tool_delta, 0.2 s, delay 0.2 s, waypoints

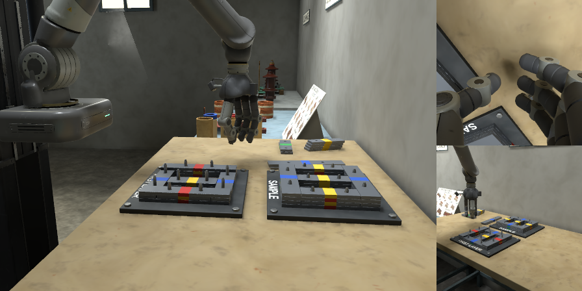R 54 240 1108, 0 100 -1, 64 1 76, 21, tips 0 -23 176, 30 21 178, 0 21 178, -30 21 178. Base. Camera 334, 0 24 97, 100 1 0

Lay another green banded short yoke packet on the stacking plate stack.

R497612499499500546501t500500500i500500500m500501500r500501500 B500500500
